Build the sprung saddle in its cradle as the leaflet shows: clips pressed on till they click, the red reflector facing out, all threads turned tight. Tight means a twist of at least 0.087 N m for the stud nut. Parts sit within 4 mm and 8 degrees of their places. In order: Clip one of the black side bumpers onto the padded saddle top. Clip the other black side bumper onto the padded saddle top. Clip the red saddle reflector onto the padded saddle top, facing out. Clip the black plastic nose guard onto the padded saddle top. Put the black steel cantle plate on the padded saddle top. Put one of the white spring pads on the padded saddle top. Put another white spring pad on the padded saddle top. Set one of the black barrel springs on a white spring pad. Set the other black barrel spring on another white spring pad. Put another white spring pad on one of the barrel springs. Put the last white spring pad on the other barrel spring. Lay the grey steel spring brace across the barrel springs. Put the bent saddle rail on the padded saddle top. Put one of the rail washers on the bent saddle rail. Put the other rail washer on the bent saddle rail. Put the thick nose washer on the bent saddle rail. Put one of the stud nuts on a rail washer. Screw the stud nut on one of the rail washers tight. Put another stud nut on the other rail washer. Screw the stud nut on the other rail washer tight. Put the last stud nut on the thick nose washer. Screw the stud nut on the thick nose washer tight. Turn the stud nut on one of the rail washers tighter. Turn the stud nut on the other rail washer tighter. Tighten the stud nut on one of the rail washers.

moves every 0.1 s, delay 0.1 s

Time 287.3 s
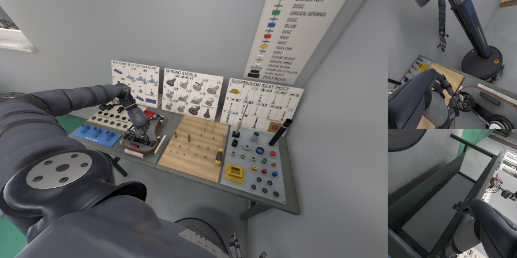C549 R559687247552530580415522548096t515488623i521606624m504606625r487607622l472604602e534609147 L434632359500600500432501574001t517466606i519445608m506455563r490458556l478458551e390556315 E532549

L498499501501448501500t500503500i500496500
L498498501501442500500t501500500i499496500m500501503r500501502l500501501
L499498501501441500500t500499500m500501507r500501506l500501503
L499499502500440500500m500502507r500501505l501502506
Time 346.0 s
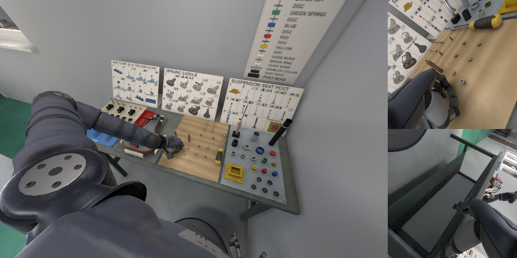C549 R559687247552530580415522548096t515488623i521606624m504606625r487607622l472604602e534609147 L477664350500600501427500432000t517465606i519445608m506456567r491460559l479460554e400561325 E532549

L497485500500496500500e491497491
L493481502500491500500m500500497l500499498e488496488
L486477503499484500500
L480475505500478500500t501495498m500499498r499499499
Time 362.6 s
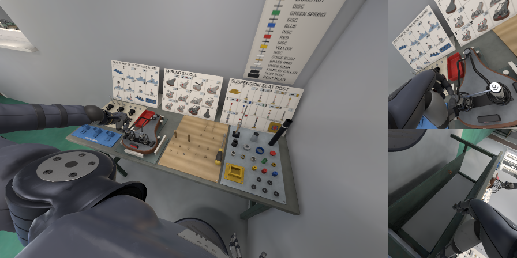C549 R559687247552530580415522548096t515488623i521606624m504606625r487607622l472604602e534609147 L411632367500600500491500400000t517466606i519444608m506457565r491459558l479459552e377537285 E532549

L501500500500512500500e502493503
L501500500500512500500
L501501500500512500500
L501501499500512500500m500499499r500498499l500499499
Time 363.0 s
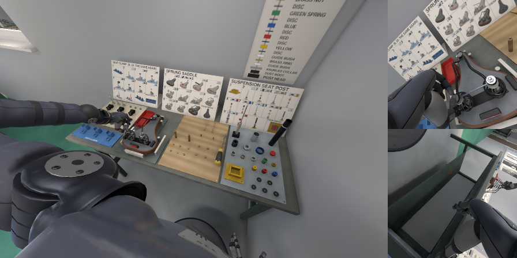C549 R559687247552530580415522548096t515488623i521606624m504606625r487607622l472604602e535609147 L411632367500600500475500403001t517466606i519444608m506456563r490458556l478459551e378534287 E532549

L501500500501511500500t501494497i501506497r500499500
L500500500501507500500t500498499i500502499m500501500l500500501
L500500500500502500500t500501500i500499500m500501501r500501500l500501501
L500501499499496500500t500503500i500497500r500501500e496507494
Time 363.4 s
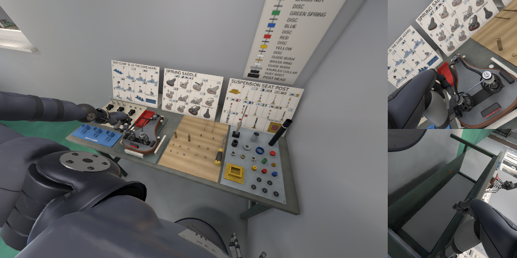C549 R559687247552530580415522548096t515488623i521606624m504606625r487607622l472604602e534609147 L411632367500600500463500407001t517466606i519444608m506456563r490458556l478458552e381529291 E532549

L500500499499491500500t500504501e494511491
L500499500500489500500t500501500
L499499500501489500500i499497500m500500503r500501502l501500502
L499500500500489500500m500500506r500501504l500500503
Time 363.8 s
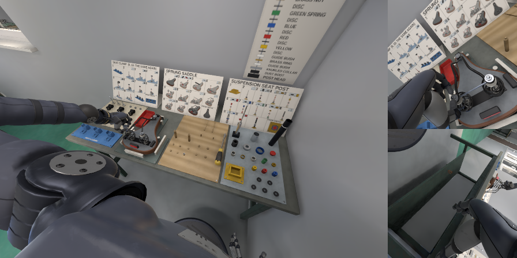C549 R559687247552530580415522547096t515488623i521606624m504606625r487607622l472604602e534609147 L411632367500600500477500403004t517468607i518441608m506456564r490459557l478459552e378534286 E532549

L499500500500489500500t501499500m500500506l501501503
L500500501500489500500m500500506r500501506l501503504
L500499500500489501500m500500502l501502504
L500499499500489501500m500500502r500500504
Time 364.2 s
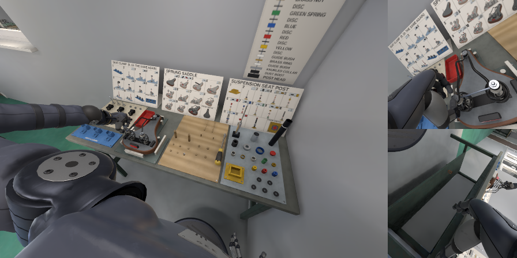C549 R559687247552530580415522547096t515488623i521606624m504606625r487607622l472604602e534609147 L411632367500600500493500400005t518467607i518439608m506456571r490460563l479461557e377539284 E532549

L500499499500485500500m500500502r500500502
L500500499500469500500r500500502l500500501
L500500500500453500500m500500502l500500501
L501499500500444500500m500500502l500500501
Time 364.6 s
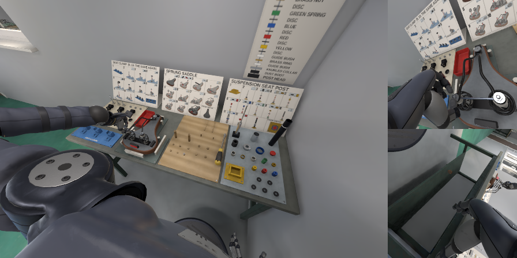C549 R559687247552530580415522548096t515488623i521606624m504606625r487607622l472604602e535609147 L411632366500600500527500404004t518467607i518439608m506456573r490460565l479461558e376542284 E532549

L500500499500442500500
L501501498500442501500
L501501498499442501500t500496500i501505500
L502501498499443500500t500495500
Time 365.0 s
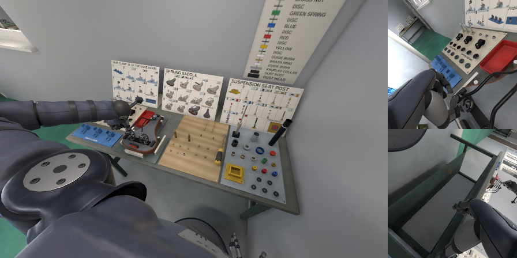C549 R559687247552530580415522548096t515488623i521606624m504606625r487607622l472604602e534609147 L410632366500600501594500467003t518467607i518440608m506457574r490460566l478461559e383552303 E532549

L502501499499448500500i501505500
L501501499499467500500t500501499i500505499
L500501500499491500500i500505499
L499501500499520500500t501499498i501503498m500500499
